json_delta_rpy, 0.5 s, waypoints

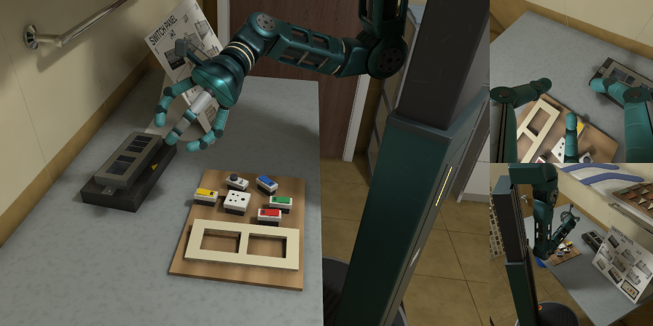R 209 358 195, 25 68 -69, 61 -66 -44, 63, tips 0 -40 153, 34 20 152, -34 20 152. Base. Camera -263 747 572, 51 -63 -59, -77 -64 2

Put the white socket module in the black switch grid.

{"arm": {"position": {"x": -16.2, "y": -16.0, "z": -20.9}, "rotation": {"roll": -7.7, "pitch": 1.8, "yaw": 3.9}, "grip": 0.36, "thumb": {"thumb_x": 0.0, "thumb_y": 6.0, "thumb_z": 0.0}, "index": {"index_x": -4.0, "index_y": -2.0, "index_z": 0.0}, "middle": {"middle_x": 4.0, "middle_y": -2.0, "middle_z": 0.0}}, "base": {"forward": 0.3, "left": 0.0, "turn_left": 0.0}}
